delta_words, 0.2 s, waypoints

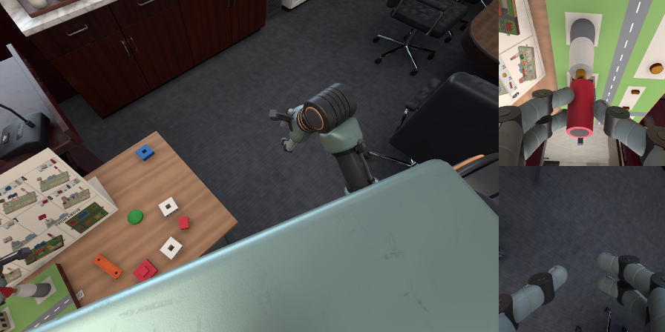R 105 526 382, -17 89 42, 17 -39 90, 27, tips 0 -23 145, 12 22 146, -12 22 146. L -636 655 -17, -37 87 -34, 68 0 -73, 16, tips 0 17 144, 12 -15 146, -12 -16 146. Base. Camera 830, 0 89 46, 100 0 0

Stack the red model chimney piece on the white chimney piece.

R right 0 close 1t500500500i500500500m500500500 L right 1 down 1 away 2 tipaway 1 tipright 1 close 15t500482492i500514494m500515494 B500500500
